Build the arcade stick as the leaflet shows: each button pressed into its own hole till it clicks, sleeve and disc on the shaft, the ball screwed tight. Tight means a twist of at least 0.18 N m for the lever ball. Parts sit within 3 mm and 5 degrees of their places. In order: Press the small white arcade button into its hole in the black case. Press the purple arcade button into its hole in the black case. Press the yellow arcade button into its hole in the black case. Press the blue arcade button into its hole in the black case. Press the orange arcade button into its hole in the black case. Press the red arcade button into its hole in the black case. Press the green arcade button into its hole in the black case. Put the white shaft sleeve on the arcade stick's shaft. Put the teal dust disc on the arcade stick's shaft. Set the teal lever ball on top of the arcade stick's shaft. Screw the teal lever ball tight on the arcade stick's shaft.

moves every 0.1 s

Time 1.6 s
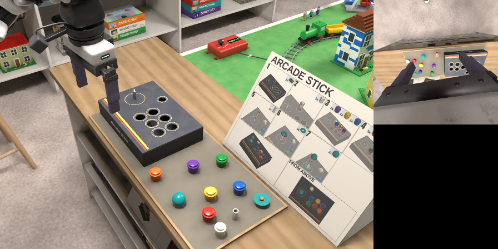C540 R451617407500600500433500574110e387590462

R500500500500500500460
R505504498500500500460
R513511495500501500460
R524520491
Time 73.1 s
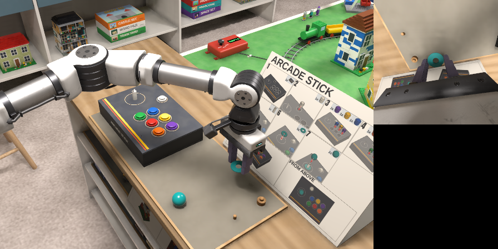C540 R526678418500600500444500583039e441619441

R460485541
R460486542
R460488542
R461488541
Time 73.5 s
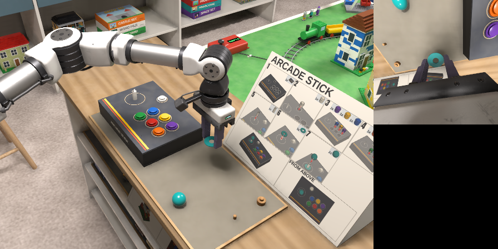C540 R512672433500600500444500583039e424616455

R461489541
R460489542
R460491542
R460491541
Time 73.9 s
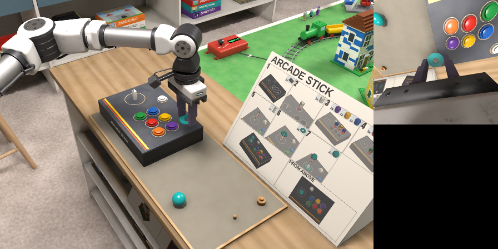C540 R494668452500600500444500583039e406614464

R460492541
R460493542
R460494542e461503509
R460495542e462504507
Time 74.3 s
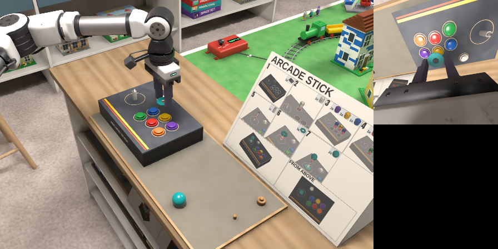C540 R480665467500600500444500583039e389613469

R460498542e464503505
R460500542e465502503
R460504541e465501501
R463508539e468504500
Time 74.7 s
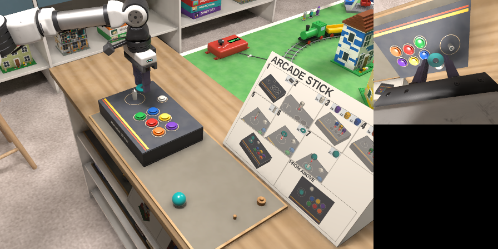C540 R462665487500600499444501583039e374614470

R472514529
R483517518
R493512508
R498504503
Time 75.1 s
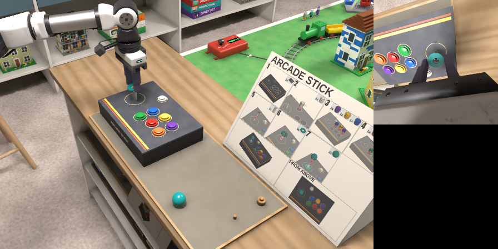C540 R456670493500600499445500583039e368617470

R500500500
hold
R500501500
R500506500
R500510500
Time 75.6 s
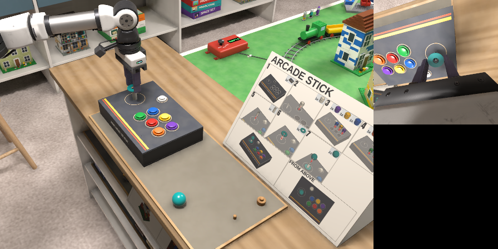C540 R456672493500600500445500583039e368618471

R500511500
R500508501
R500504500
hold
